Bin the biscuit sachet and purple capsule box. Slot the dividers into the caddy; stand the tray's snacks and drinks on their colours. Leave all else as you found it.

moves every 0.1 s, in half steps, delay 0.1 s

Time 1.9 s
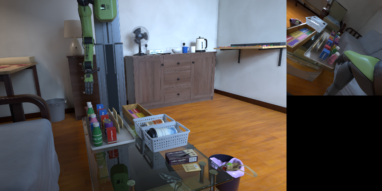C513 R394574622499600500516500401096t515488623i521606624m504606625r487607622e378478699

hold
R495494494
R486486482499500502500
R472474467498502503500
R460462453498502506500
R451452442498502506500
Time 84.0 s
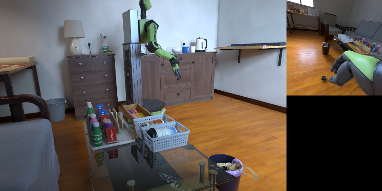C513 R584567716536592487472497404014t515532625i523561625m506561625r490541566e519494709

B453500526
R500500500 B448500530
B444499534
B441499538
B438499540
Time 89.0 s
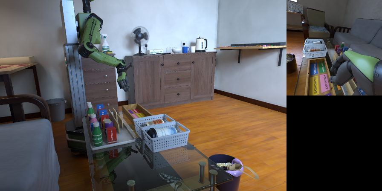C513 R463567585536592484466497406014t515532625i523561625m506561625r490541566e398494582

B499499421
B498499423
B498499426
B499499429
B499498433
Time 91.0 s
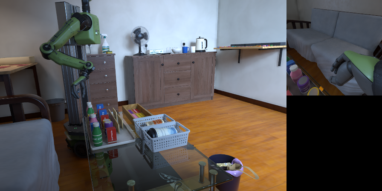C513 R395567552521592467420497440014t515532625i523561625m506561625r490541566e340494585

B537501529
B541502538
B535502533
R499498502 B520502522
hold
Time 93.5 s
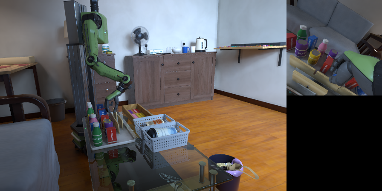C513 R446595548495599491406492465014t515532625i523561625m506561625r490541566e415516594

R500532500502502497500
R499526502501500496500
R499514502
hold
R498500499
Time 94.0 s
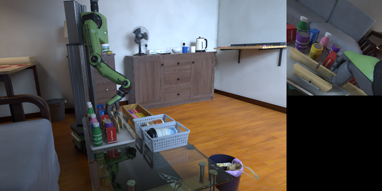C513 R446601549498600493406495466014t515532625i523561625m506561625r490541566e418516595

hold
Rt500505500i500497500m500496500
Rt500506500i500496500m500495500
Rt500506500i500496500m500495500
Rt500505500i500495500m500495500
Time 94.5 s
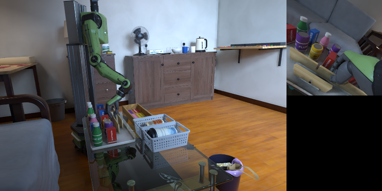C513 R445601549498600492406495466005t515537625i523557625m507557625r490541566e417516595

Ri500495500m500495500
Rt500502499i500498500m500499499
Rt500507497i500499499m499498498r500500499
Rt501512495i499497498m499496497r500500497
R500498500t501514495i499495497m499494497
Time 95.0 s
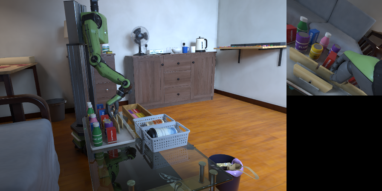C513 R445601549498600492406495466003t515538624i524556626m506556625r490541566e417516595

R503488500500500503500r500500497
R504474501499500504500t501512496r500500497
R503456502496500505500r500500497
R502442504495498504500r500500497
R506430509492496501500
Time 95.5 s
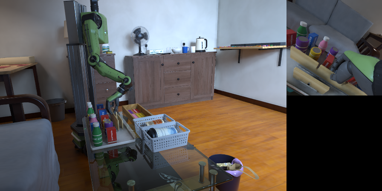C513 R446594549495599491406492466002t515539624i524556625m506556625r490541561e415516594

R509428514491496499500r500501497
R518444526495496494500
R528466536499496492500
R539488545503500490500r500501498
R543506546507506490500
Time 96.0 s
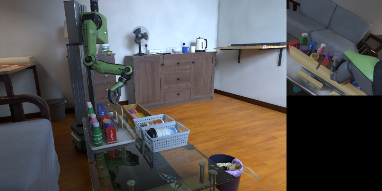C513 R451579555500599486407495463002t515539624i524556625m506556625r490542557e407516593

R535518530507510498500
R522522514506512505500
R512520504505512506500
R509516501504510505500
hold
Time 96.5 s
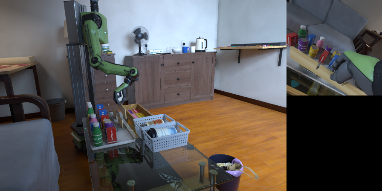C513 R458584561498600492404496473002t515539624i524556625m506556625r490542556e418517598

hold
R500498500500500500500
hold
R500500500 B500500501
B500500511
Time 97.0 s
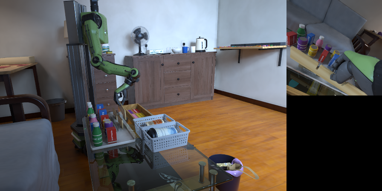C513 R458585561498600492404496473002t515539624i524556625m506556625r490542556e419517598

B500500528
R502498501 B500500545
B500500555
R502498501 B500500557
B500500551
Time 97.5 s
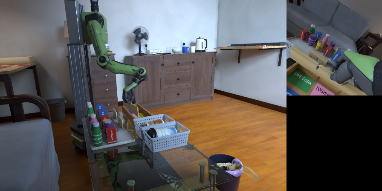C513 R477585574499600492409496458002t515539624i524556625m506556625r490542556e432517604

B500500536
B500500517
R498500499i498494498r500501500
hold
R500500500
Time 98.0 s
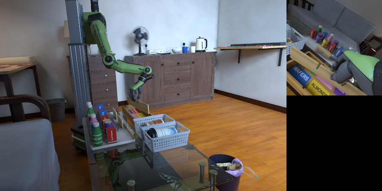C513 R484585580500600492413496452002t515539624i523556625m506556625r490543556e437517607

hold
hold
R499498502497502498500
R496498505496506495500
R495498506495506494500
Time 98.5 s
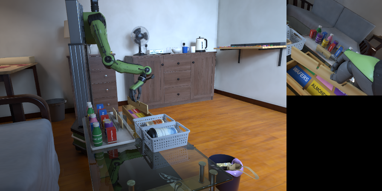C513 R483584580501600491412496453002t515539624i523556625m506556625r490543556e436517606

R494500505495506494500
R495498506495508494500
R495498506495508494500
R495498506495506494500
R494498505496506495500
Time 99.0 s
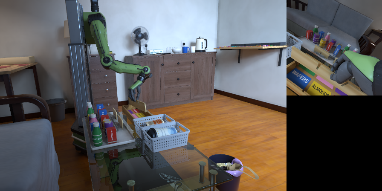C513 R482584581506599485409500459002t515539624i523556625m506555625r490543556e433518607

R496498505496506495500
R496498505
R496500505497504498500
R498500503497504498500
R499498502
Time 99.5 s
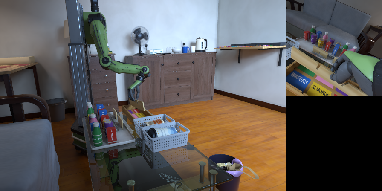C513 R481584582509598481407502463002t515539624i523556625m506555625r490543556e431519607

hold
hold
R500500500
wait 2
R503502500502500501500t500511496i499493498m500494497
R503504500502500504500
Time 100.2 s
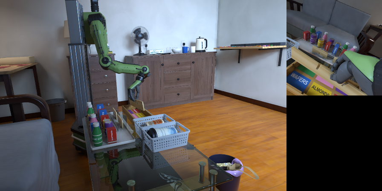C513 R481584582509598481407501463002t515539624i523556625m506555625r490543556e431519607

R504504501502500504500
R506502499502500504500
hold
hold
hold
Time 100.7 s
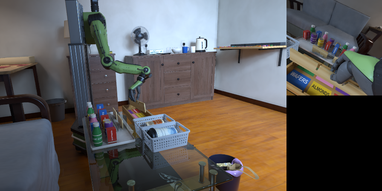C513 R482585582506598483407499463002t515539624i523555625m506555625r490543556e434519608

hold
hold
R498500499
hold
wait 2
R499498502500502500500
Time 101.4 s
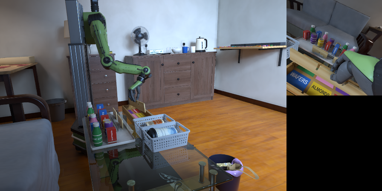C513 R482585582506598483407499463002t515539624i523555625m506555625r490543556e434519608

R498498503498502499500
R498498503497504498500
R496498502497504498500
R499496502498502496500
R499496502498502496500
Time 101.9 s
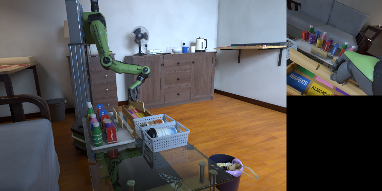C513 R481584582508598481406501466002t515539624i523555625m506555625r490543556e432519608

hold
hold
hold
R499498502500500497500
R499498502498500496500
R501502498500500500500
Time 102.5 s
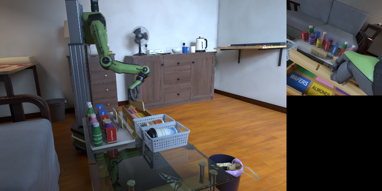C513 R481584582509597480406502467002t515539624i523555625m506555625r490543556e431519608

R505506496502500507500
R504504498502500507500
hold
hold
hold
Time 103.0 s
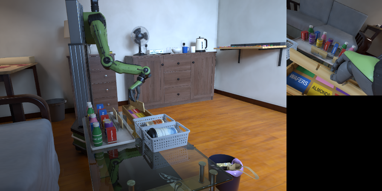C513 R482585582506598481406500467002t515539624i523555625m506555625r490543556e433519608

R510504493506500512500
R521506485514500525500
R522500487519500529500
R515496493517502525500
R502498501505500506500
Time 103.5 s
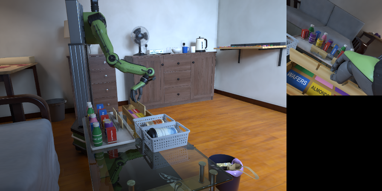C513 R485585580490599492407488466002t515539624i523555625m506555625r490543556e449513609

R492504507494500491500t502511497
R490504507493500490500
hold
hold
hold
